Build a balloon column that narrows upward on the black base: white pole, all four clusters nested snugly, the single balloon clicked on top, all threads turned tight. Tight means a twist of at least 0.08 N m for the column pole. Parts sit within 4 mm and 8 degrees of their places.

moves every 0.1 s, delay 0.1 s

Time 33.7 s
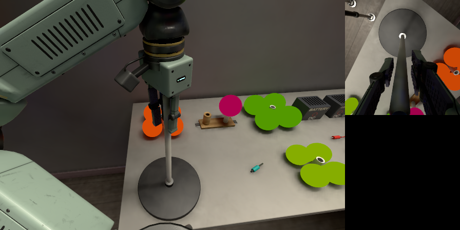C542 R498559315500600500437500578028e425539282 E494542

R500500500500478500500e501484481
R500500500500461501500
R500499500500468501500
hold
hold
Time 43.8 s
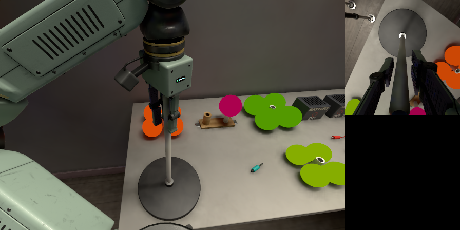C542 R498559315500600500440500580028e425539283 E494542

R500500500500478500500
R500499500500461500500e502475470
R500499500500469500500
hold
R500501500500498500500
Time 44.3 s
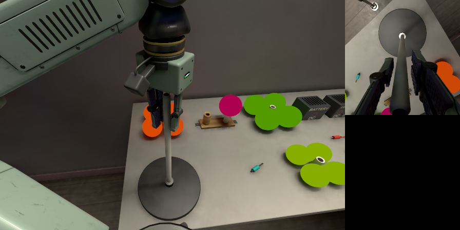C542 R498558315500600500413500550028e426532274 E494542

R500501500500500500482
R500500500
hold
hold
hold
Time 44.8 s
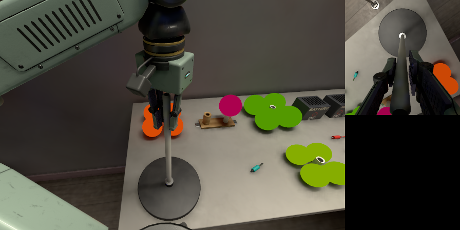C542 R498558315500600500413501550017e426532274 E494542

hold
hold
R499500500501500501495
R499500500501502501500
R499499500500513500500
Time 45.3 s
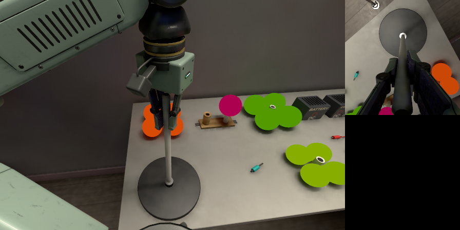C542 R498558315500600500413500550014e425532274 E494542

R499499501500524500500e498515518
R499499501500530500500
R499499500500529500500
R499499501500520500500e500511514
hold
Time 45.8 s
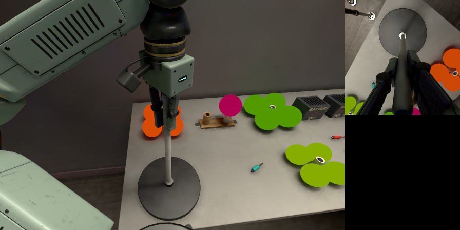C542 R499558315500600500439500579014e425540283 E494542

hold
hold
R498499501500500500514
hold
hold
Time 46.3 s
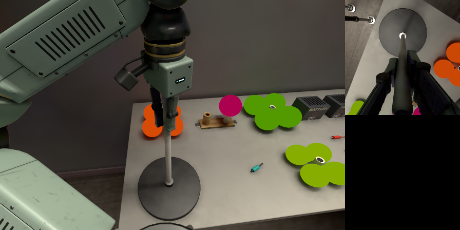C542 R498559315500600500444500583017e425540284 E494542

R500500500
hold
hold
R500500500500496500500
R500500500500477500500
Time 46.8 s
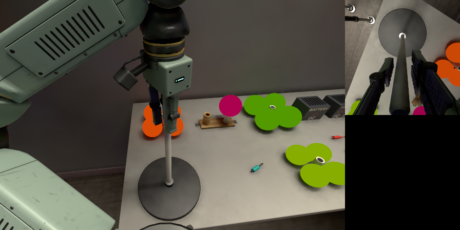C542 R498559315500600500444500583028e425540284 E494542

R500500500500461500500e501475470
R500500499500470501500
R500500500500488500500
hold
R499500500500500500482
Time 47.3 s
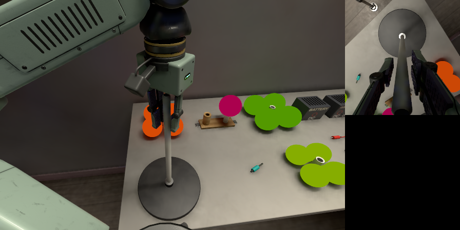C542 R498558315500600500416500555028e425533275 E494542

hold
hold
hold
R499500501
hold
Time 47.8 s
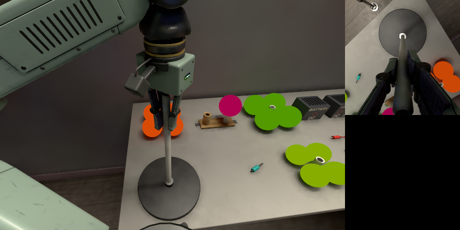C542 R498559315500600500416500555014e425533275 E494542

R499500501500502500496
R499500501500515500505
R499500501500527500500e498518520
R499500501500522500500
R499500501501509500500
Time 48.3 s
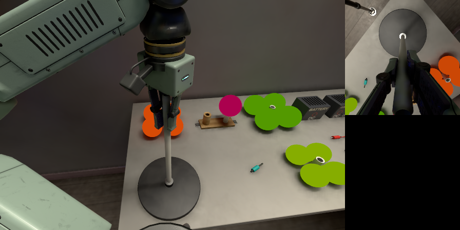C542 R498558315500600500428500570014e425537280 E494542

hold
hold
R499500501500500500514
hold
hold
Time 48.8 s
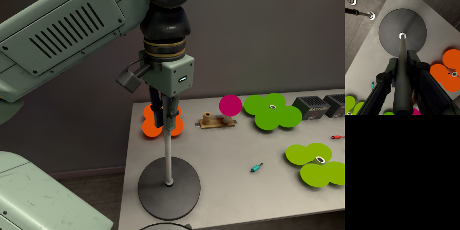C542 R498558315500600500434500575014e425538281 E494542

hold
hold
hold
R500500500500488500500
R500500500500467500500e502478474
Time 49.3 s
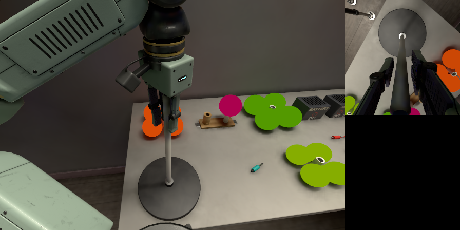C542 R498558315500600500433500574028e425537280 E494542

R500499500500463500482
R500499500500479500500
R500500501500494500500
hold
hold
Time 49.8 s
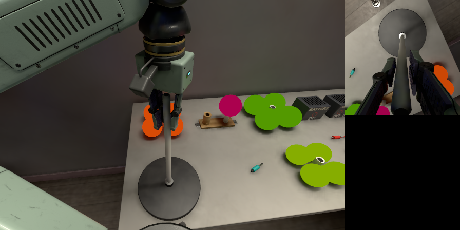C542 R498558315500600500410500544015e426531273 E494542

hold
hold
R499500500500500500495
R499500500500507500500
R499500500500519500500e497512513
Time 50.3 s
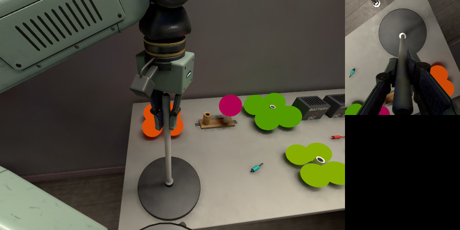C542 R498558315500600500410500543014e426531273 E494542

R499500500500529500500
R499500500500532500500e498520523
R499500501500526500500
R499500501500513500500
hold
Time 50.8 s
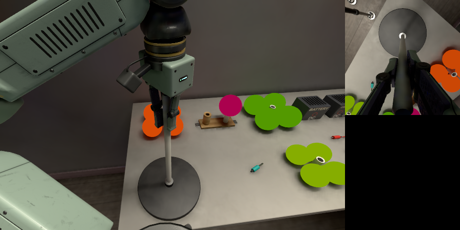C542 R499558315500600500437500578014e425539283 E494542

hold
R498500501500500500514
hold
hold
hold
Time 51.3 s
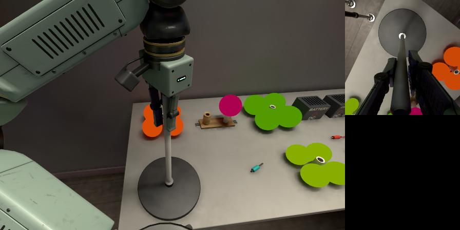C542 R498558315500600500438500578021e425539283 E494542

R501500499500497500500
R501500499500478500500e500485482
R500500500500461500500
R500499500500469500500
hold
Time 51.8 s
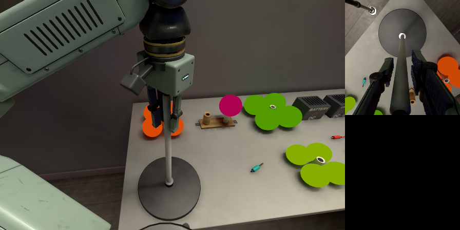C542 R498558315500600500418500557028e425534276 E494542

R500500501500498500500
R500500500500500500482
hold
hold
hold
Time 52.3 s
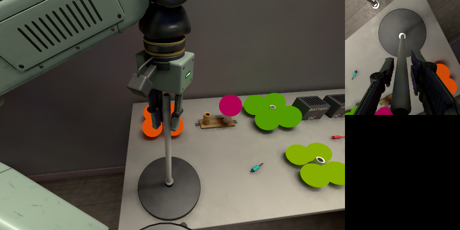C542 R498558315500600500412500548021e426532274 E494542

hold
hold
hold
R499500501500500500495
R499500501500502500500
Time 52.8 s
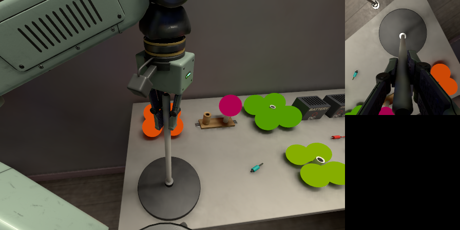C542 R498558315500600500412500548014e426532274 E494542

R499500500500513500500e499506506
R499500500500524500500
R499500501500530500500
R499500501500530500500e499518522
R499500501501519500500
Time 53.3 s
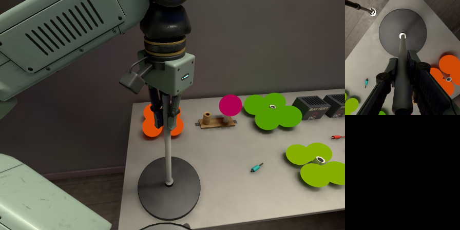C542 R498558315500600500429500571014e425537280 E494542

R498500501501507500500
hold
hold
R499500501500500500514
hold
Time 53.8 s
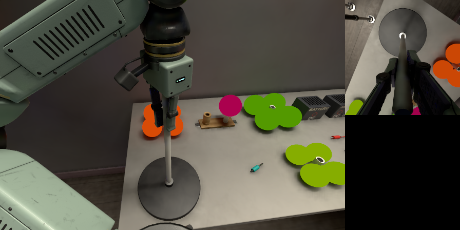C542 R498558315500600500442500582014e425540283 E494542

hold
hold
hold
hold
R500500500500488500500
